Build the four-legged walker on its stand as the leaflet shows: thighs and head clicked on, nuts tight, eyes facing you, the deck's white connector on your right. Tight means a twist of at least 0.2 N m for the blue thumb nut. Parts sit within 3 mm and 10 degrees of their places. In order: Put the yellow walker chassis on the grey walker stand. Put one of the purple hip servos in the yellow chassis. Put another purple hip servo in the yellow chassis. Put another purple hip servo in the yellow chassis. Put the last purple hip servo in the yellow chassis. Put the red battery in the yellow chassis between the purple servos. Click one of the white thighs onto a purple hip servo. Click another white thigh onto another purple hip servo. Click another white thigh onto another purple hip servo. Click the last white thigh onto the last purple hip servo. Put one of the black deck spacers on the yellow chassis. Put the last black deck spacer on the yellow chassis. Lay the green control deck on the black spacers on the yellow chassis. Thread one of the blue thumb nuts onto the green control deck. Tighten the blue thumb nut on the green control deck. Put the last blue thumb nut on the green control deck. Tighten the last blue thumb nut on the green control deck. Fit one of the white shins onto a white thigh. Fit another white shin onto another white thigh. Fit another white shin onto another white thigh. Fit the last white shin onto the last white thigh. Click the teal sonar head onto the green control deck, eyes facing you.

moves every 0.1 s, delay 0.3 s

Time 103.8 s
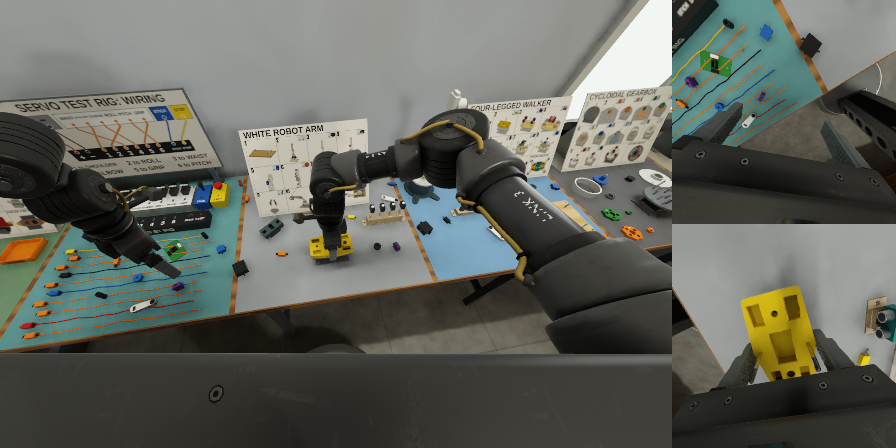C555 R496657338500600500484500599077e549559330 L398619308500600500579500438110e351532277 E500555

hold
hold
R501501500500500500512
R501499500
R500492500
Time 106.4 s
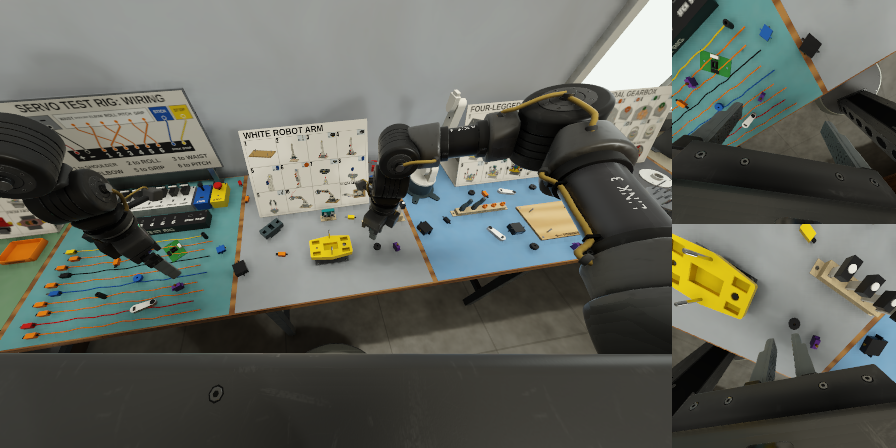C555 R533643342500600500567500574022e587550330 L398619308500600500579500438110e351532277 E500555

R512530501500509499500e504517497
R505525500500504500500
R501515500
hold
hold
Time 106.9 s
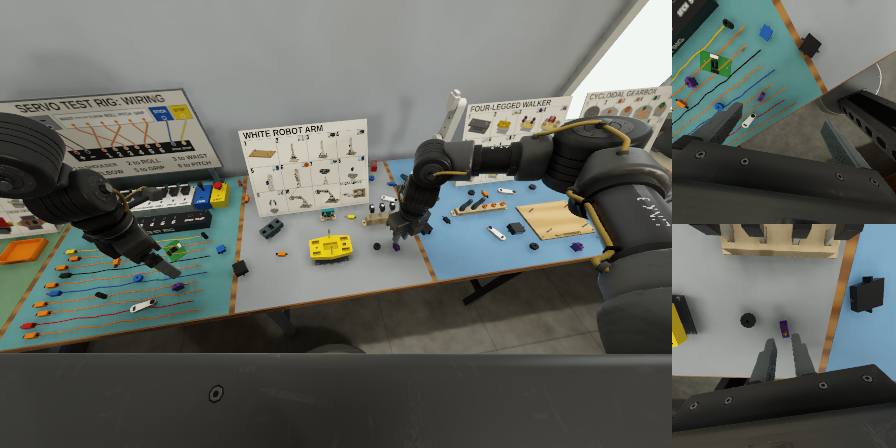C555 R551654343500600500592500540022e601558325 L398619308500600500579500438110e350532277 E500555

hold
hold
hold
hold
R500506500
R500512499
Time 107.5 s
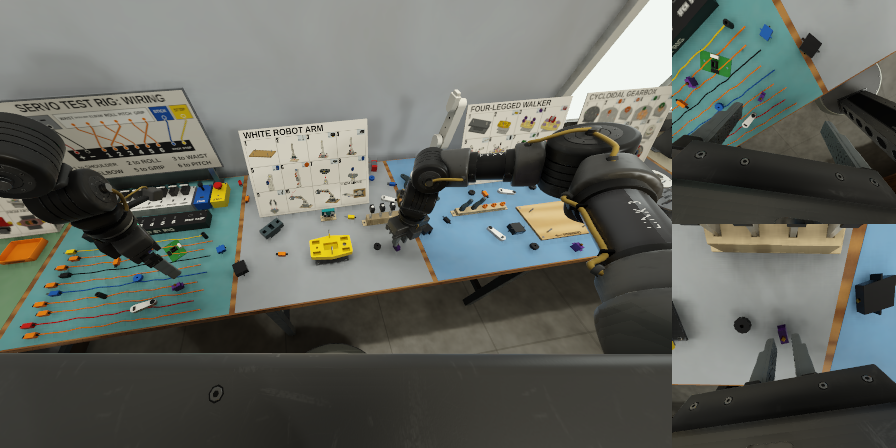C555 R551658343500600500592500539022e601560324 L398619308500600500579500438110e351532277 E500555

R499517499
R500516500
R500511500
hold
hold
R500499499500500500478
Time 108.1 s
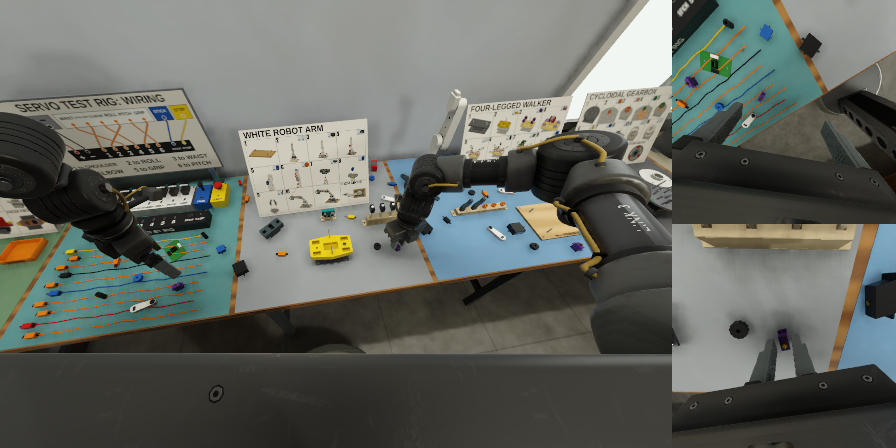C555 R551664343500600500592500539022e600564324 L398619308500600500579500438110e351532277 E500555

hold
hold
hold
hold
hold
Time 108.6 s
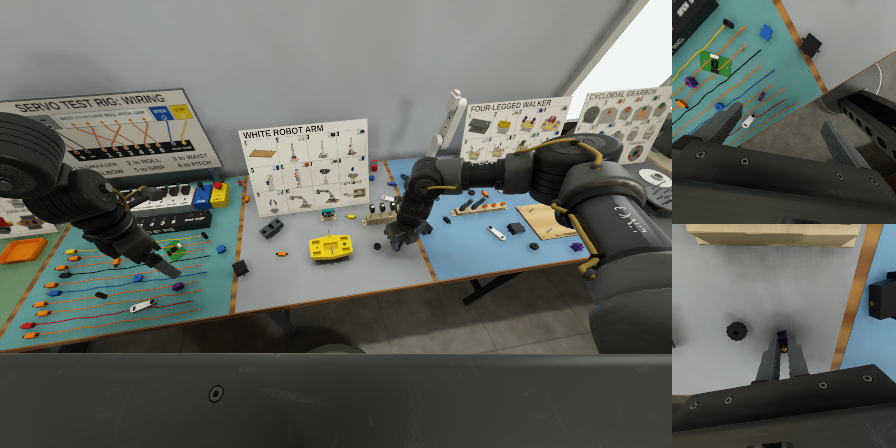C555 R551664343500600500592500539012e600565324 L398619308500600500579500438110e351532277 E500555

R500491500
R500479500
R499462500500499500500
R497450499500496500500
R487442498500488500500e495454505
R476443495500479500500e482447507
R461455492500467499500e466454511
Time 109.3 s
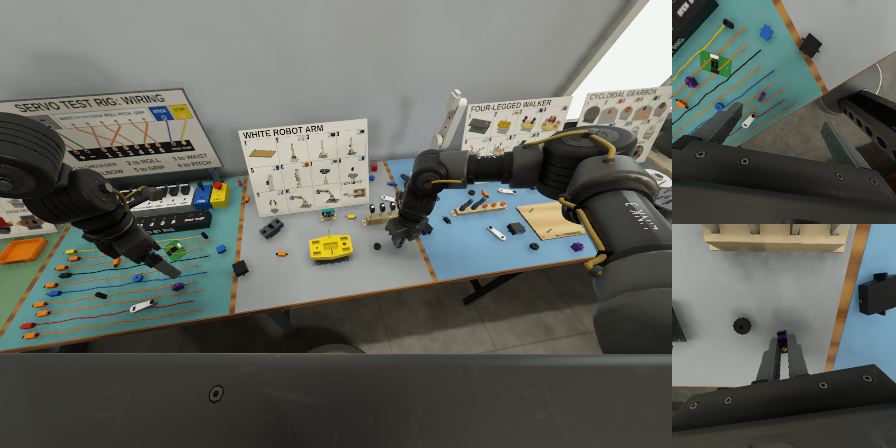C555 R551657343500600500592500540011e601560324 L398619308500600500579500438110e351532277 E500555

R451470490500458499500e456470512
R446486490499453499500e450485513
R446496490499452500500e448492510
R447500491500453500500
R450501491501455501500
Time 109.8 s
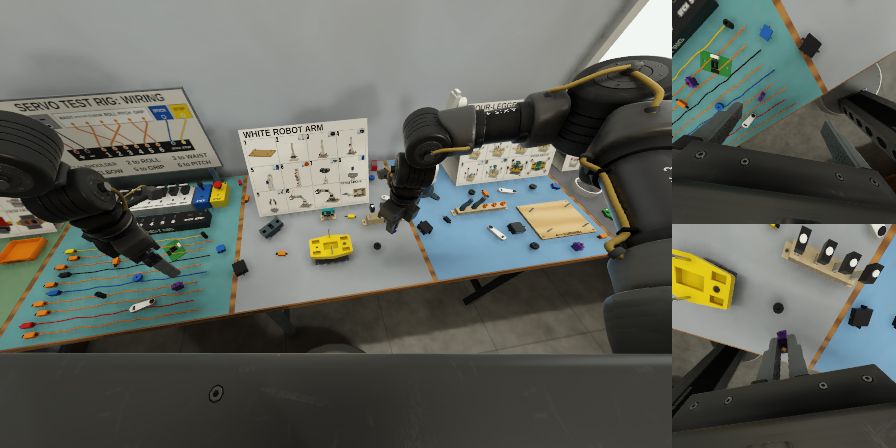C555 R537633341500600501568499573011e591539328 L398618308500600500579500438110e351532277 E500555

R458507492500463501500
R468516493500472500500
R483527496500484500500
R493533499
R500533500
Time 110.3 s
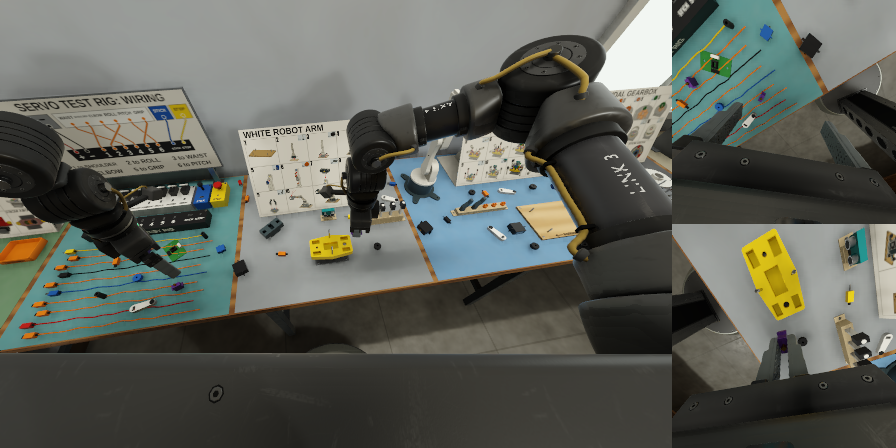C555 R513633336500600500498500600011e567537331 L399618308500600500579500438110e351532277 E500555

R501527500e500526501
R501516500e502518500
Re501507500
hold
hold
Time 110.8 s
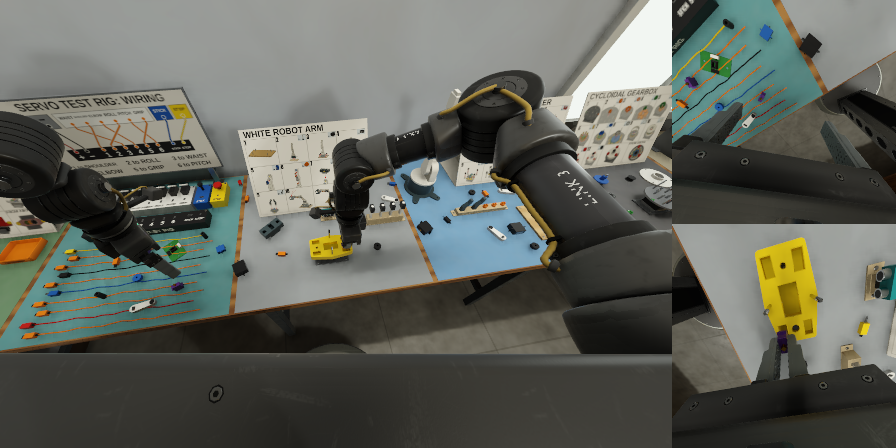C555 R508647335500600500484500599011e560548332 L398618308500600500579500438110e351532276 E500555

R500500500
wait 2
R500502500
R499504500
R499506500
R500505500
R501506500
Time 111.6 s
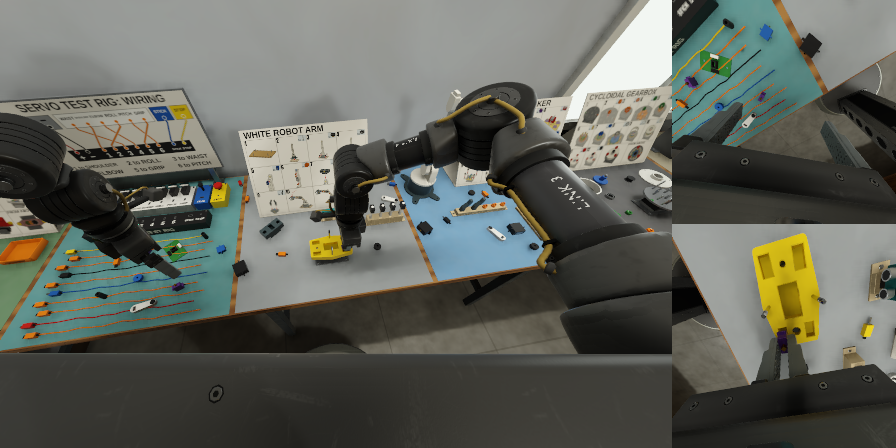C555 R508650335500600500485500599011e561550332 L398619308500600500579500438110e351532277 E500555

R501507500
R500508500
R500508500
R500505500
hold
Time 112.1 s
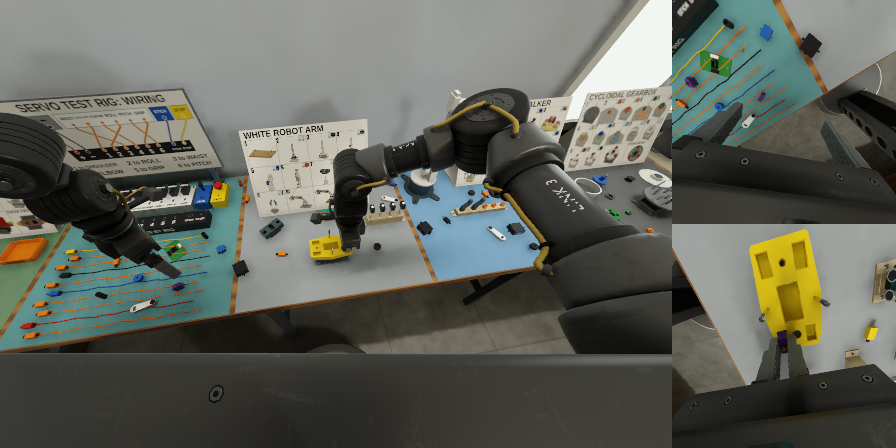C555 R508653335500600500484500599011e560552332 L398619308500600500579500438110e351532277 E500555

hold
R500501500500499500510
R500499500500499500508
R500494500
R500486500
R500477500
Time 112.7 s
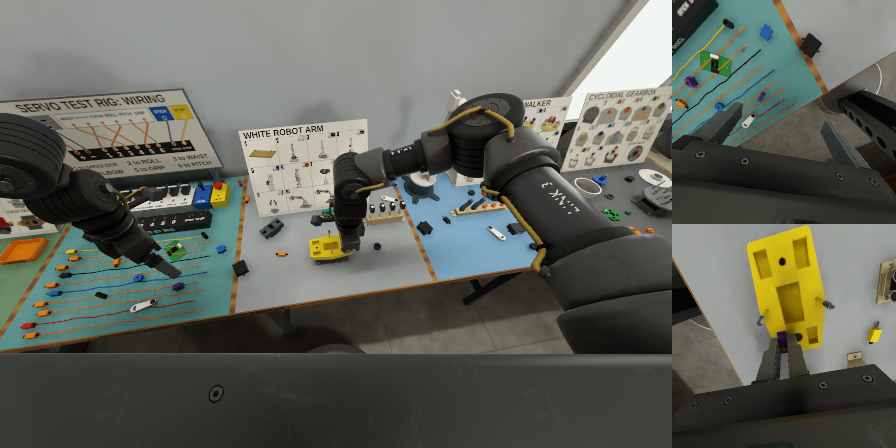C555 R508654335500600500484500599011e560554332 L398619308500600500579500438110e351532277 E500555

R500472499
R500474500
R500481500
R501490500
R500496500
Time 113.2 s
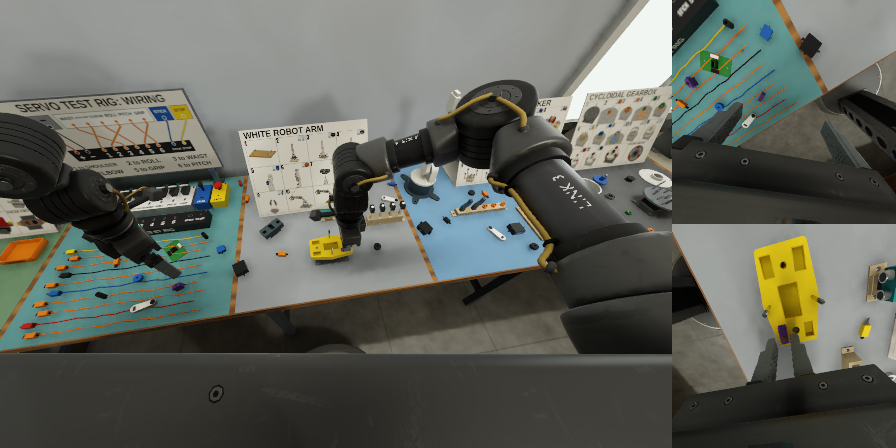C555 R508647335500600501484499599019e561548332 L398619308500600500579500438110e351532277 E500555

R500499500
hold
hold
R508499498500501500500 L496508500500502500460
R517498495500503500500 L492517500500505500460
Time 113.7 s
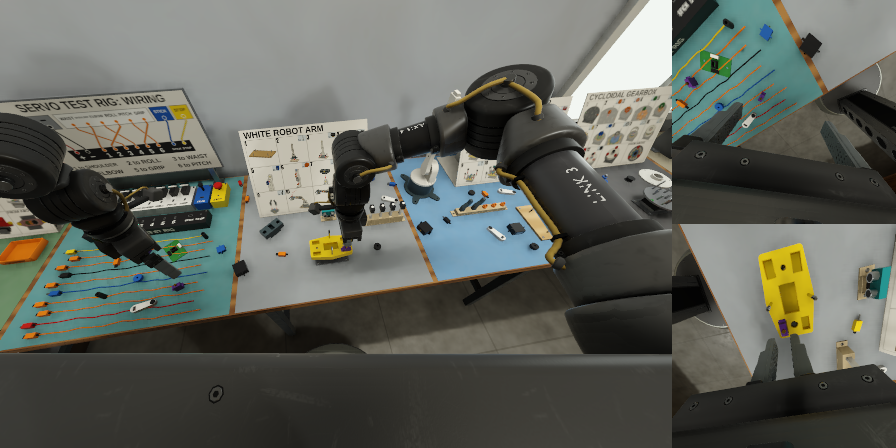C555 R508642335500600500484500599019e561544332 L398619308500600500579500438110e351532277 E500555

R531497491500504500500 L486531499500508500460
R542496488500505500500 L481542499500511500460
R552496485500506500500 L476551498500513500460
R557495483500507500500 L473555499501515500460
R560495482499507500500e558493487 L473554499501514500471e494531487
R560495482499507500500e558492483 L476549499501513500500e495529490
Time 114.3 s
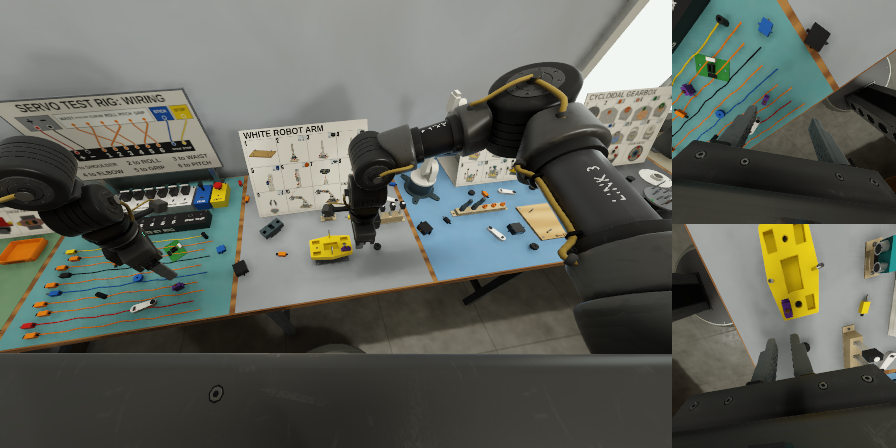C555 R518641332500600501488499599019e572543332 L394630308500600500572500431066e349539275 E500555

R559495483499507500500 L483539499501509500500
R559495483499507500500 L490527500501506500500
R560495483500507500500 L496514500
R560495483500507500500
R555495483499507499500
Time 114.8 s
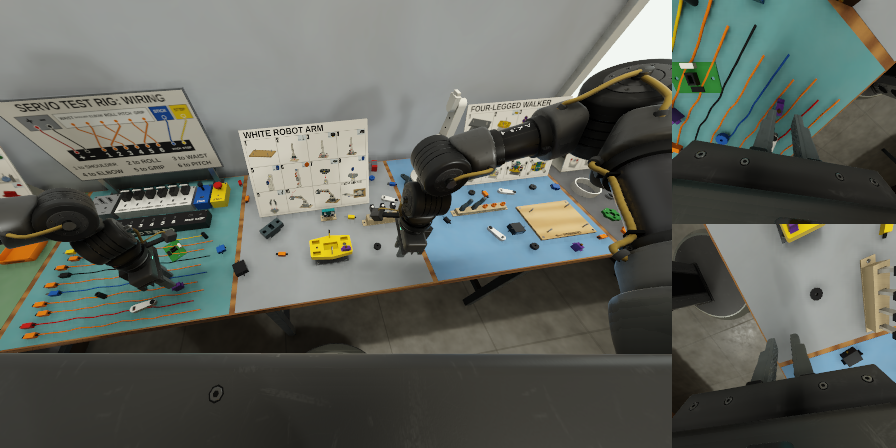C555 R547638324500600500500500600019e601540325 L382654308500600500555500417023e347552271 E500555

R549495485499506499500e544496464
R537496489500504500500e533496469
R525498493500503500500
R513499497
hold
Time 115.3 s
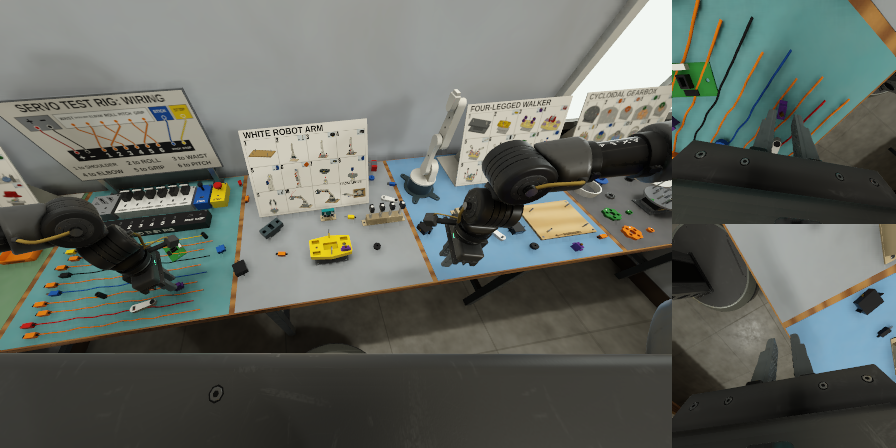C555 R574635316500600500512500599019e627539308 L381658308500600500553500415023e346553271 E500555

hold
hold
R500500499 L499507501500499500500
L498513502500498500500
L498518501500498500500
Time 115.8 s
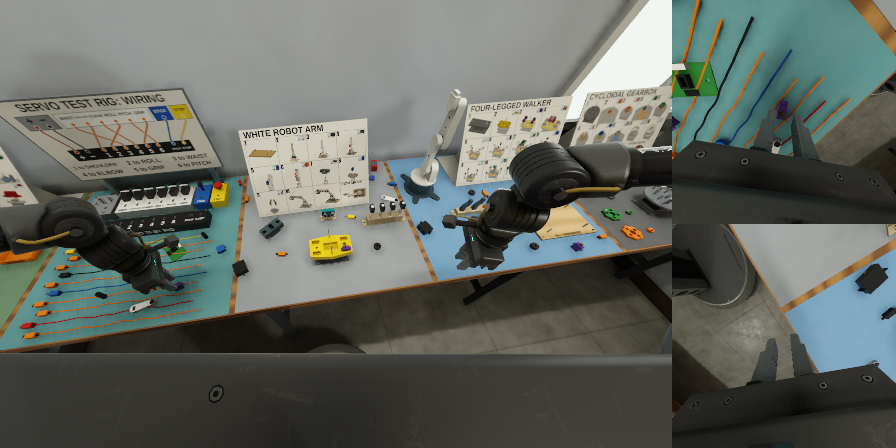C555 R581635314500600500515500599019e634539302 L381658308500600500553500415023e347553271 E500555

L499516501
L500511500
hold
hold
L500499499500500500478
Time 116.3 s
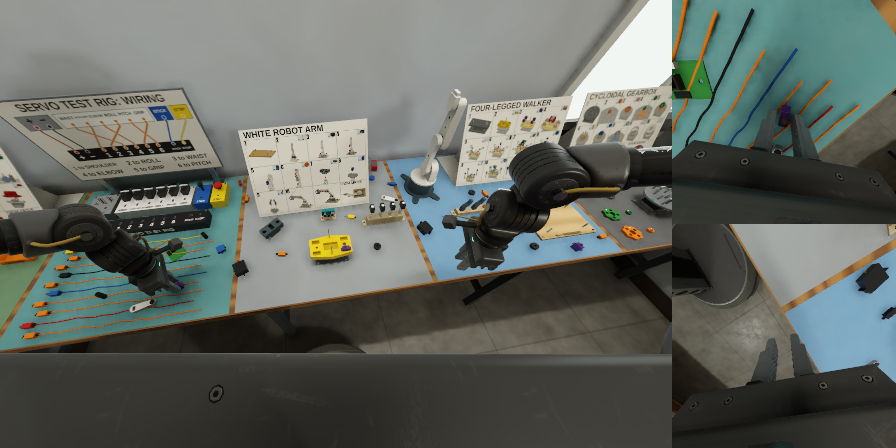C555 R581635314500600500515500599019e634539302 L380664308500600500555500417023e347556273 E500555

hold
L500500500
hold
hold
hold
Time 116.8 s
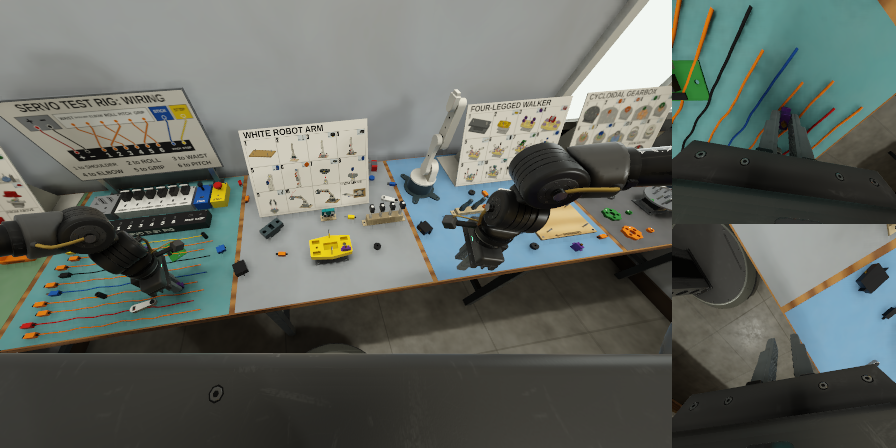C555 R581635314500600500515500599019e634539302 L380665308500600500555500417012e348556273 E500555

L500490500
L500478500
L501461501
L505450501
L516443504500501500500
L528444509499503500500e507477515
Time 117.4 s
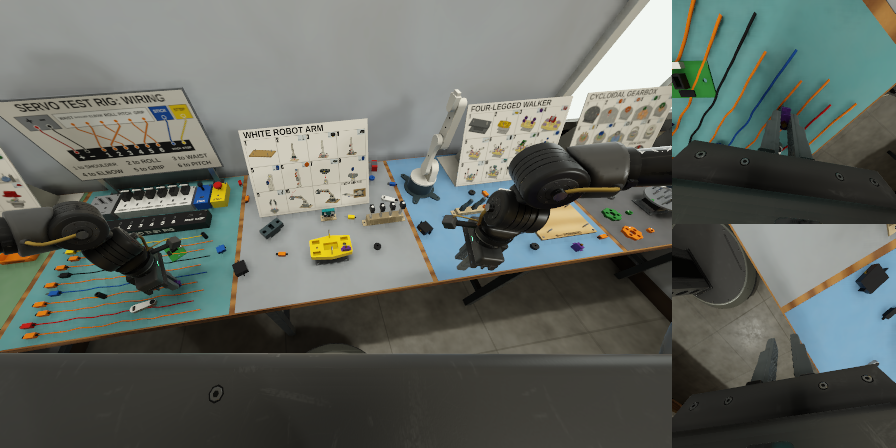C555 R581635314500600500515500599019e634539302 L380659308500600500555500417012e347555272 E500555

L543457514499506501500e517476538
L555471519499507501500
L564486520499508500500
L566495521499508499500
L566500520500508499500
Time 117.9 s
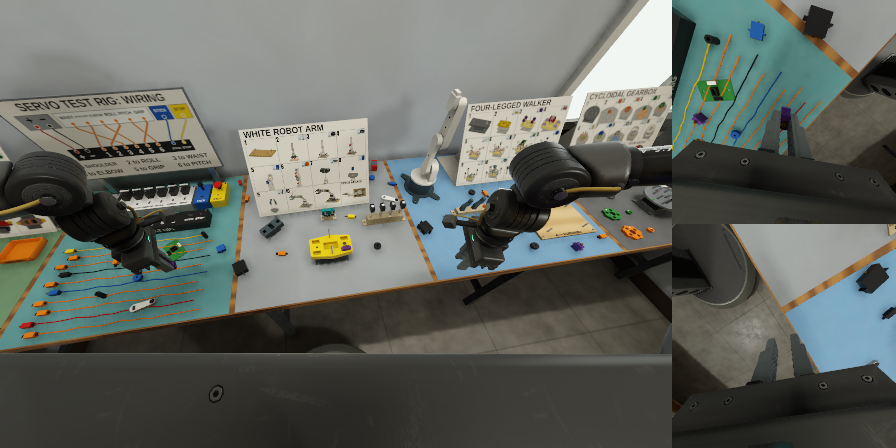C555 R581634314500600500515500599019e634539302 L393635312500600501551501414012e348545274 E500555

L565500520500507500500e552495557
L566500521500508500500e557494553
L566500521500508500500e559495547
L567500521500508499500e560499540
L566499521500508499500e563499535
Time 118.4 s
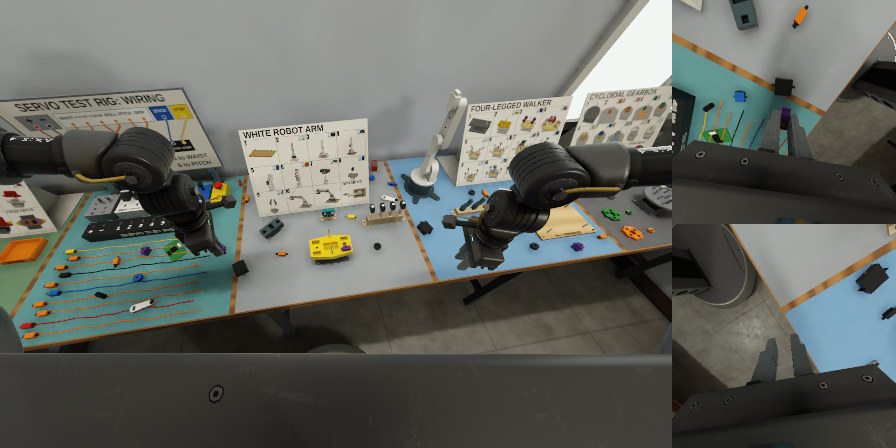C555 R581635314500600500514500599019e634539302 L425633323500600500539500408012e369541304 E500555

L566499521501508500500e563499530
L565500520501507500500e567492525
L565500520501507500500e567490519
L561500520500507500500e562494514
L551507516500506499500e550505509
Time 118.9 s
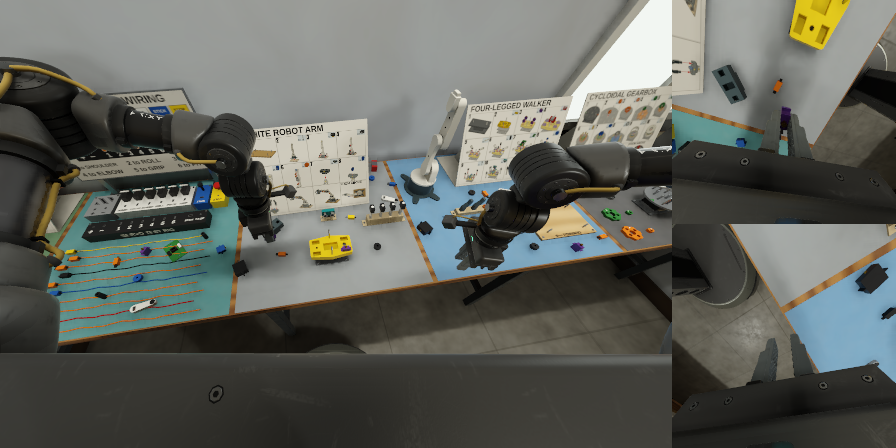C555 R581634314500600500514500599019e634538302 L457633333500600500526500404012e399539324 E500555

L540515513500505499500
L521527508
L507535503
L500534500
L499527500
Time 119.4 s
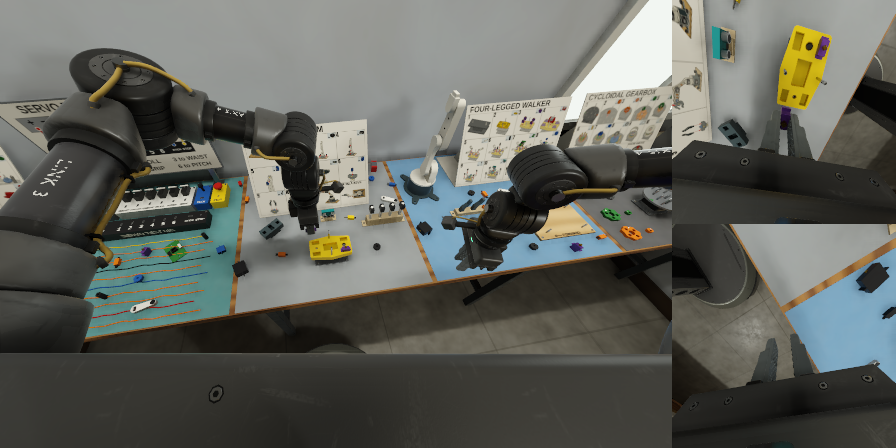C555 R581636314500600500515500599019e634539302 L482637341500600499517499401012e427540331 E500555

L499516500e499517500
Le498509500
hold
hold
hold
